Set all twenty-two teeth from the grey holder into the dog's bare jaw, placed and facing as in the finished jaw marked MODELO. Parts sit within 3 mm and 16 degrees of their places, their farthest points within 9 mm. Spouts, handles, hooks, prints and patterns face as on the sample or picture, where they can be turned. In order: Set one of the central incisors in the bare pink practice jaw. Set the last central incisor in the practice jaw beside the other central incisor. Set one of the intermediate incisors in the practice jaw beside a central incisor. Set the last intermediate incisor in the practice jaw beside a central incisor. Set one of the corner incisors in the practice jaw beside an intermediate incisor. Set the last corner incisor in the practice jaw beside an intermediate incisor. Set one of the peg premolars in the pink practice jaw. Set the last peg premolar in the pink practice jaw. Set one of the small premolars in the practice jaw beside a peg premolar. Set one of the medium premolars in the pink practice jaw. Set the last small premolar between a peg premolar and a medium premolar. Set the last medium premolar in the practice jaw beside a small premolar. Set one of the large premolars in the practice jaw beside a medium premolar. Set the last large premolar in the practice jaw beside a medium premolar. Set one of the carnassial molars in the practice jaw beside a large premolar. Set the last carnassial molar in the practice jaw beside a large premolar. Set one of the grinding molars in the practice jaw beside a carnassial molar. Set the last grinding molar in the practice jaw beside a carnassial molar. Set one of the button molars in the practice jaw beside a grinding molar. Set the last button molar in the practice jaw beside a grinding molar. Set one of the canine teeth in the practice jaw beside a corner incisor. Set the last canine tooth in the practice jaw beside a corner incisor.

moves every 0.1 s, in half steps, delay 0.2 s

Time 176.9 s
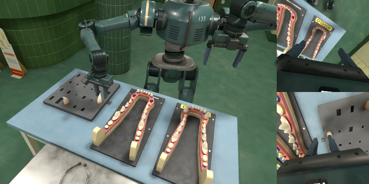C540 R462654423499600501407499536034e438595494 L588591408500600499600500492110e658552432

R496518505
hold
hold
hold
R501514498500502500500
R501530498
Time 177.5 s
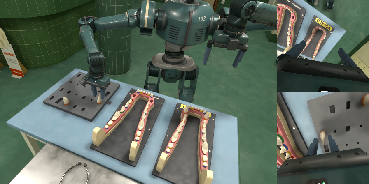C540 R460658425499600501407499536034e438594496 L588591408500600499600500492110e658552432

R500540500
R499538502
R500530500
R500520500500500500466
R500510500
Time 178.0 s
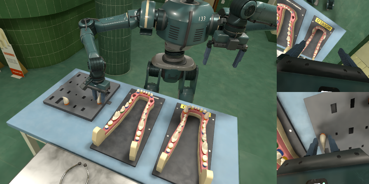C540 R460665425499600501407499537034e438597496 L588591408500600499600500492110e658552432

hold
hold
hold
hold
R500498500
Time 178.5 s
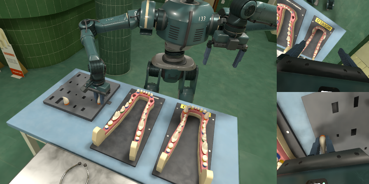C540 R460668425499600501407499537019e438598495 L588591408500600499600500492110e658552432

R500486500
R501468498500496500500
R514444499500480500500
R530426500500460500500
R545432500500440500500
R555452501501428498500
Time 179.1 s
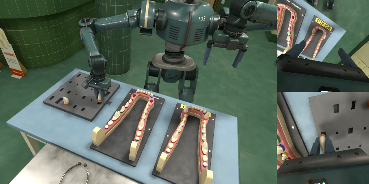C540 R462659425499600501404499528019e438596496 L588591408500600499600500492110e658552432

R559468499501422498500
R559476499500420500500
R561484500500420500500
R561490500500420500500
R558494501500420500500
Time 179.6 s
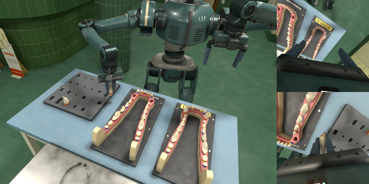C540 R479648425498600501411499454019e440598489 L588591408500600499600500492110e658552432

R558496501501422498500
R561498500501420498500
R561500500500420500500
R558502501500420500500
R558502501500420500500
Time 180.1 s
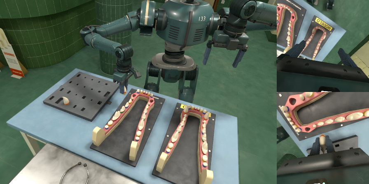C540 R493647425498600501459500409019e443602481 L588591408500600499600500492110e658552432

R558504501500422500500
R559506499498422499500
R559508499501420498500
R561510500501418498500
R561512500500420500500
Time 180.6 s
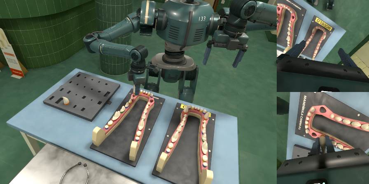C540 R508648425498600500531500405019e449606471 L588591408500600499600500492110e658552432

R558514501498422499500
R555516501498424499500
R548518500500432500500
R535518499500452500500
R520516499500472500500
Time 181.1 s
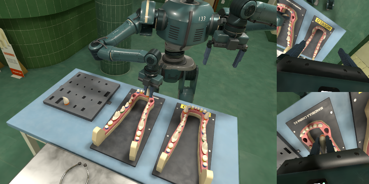C540 R524652425498600500586501450019e458610460 L588591408500600499600500492110e658552432

R507510501
R502504501500498500500
hold
hold
R500508500
R500518500
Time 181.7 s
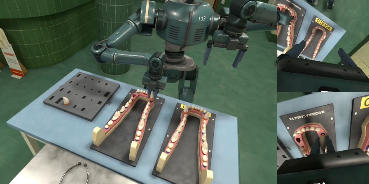C540 R528655425498600500594502466019e461611457 L588591408500600499600500492110e658552432

R500528500
R500532500
R499522502
R499514502
hold
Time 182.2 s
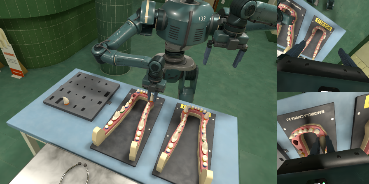C540 R528660425498600499594502466019e461613458 L588591408500600499600500492110e658552432

hold
R499508502
R499510502
hold
hold
R499506502
R499502502500500500515
R499500502
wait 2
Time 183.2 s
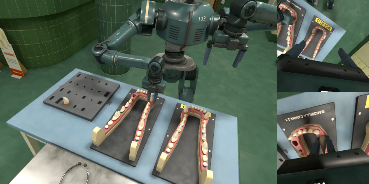C540 R528660425498600500594502466025e461614458 L588591408500600499600500492110e658552432

R500496500
R500486500
R501468498
R501442498
R497426500e496456480
